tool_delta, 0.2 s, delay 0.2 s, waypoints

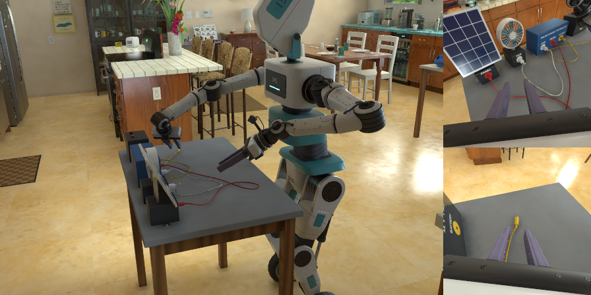R -250 683 1935, 14 71 69, 98 -1 -19, 34. L -17 591 1435, -81 57 14, 17 0 99, 33. Base. Camera 736, -1 34 94, 100 3 0

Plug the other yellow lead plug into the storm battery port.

R504499508500500500500 L500500500 B500500500
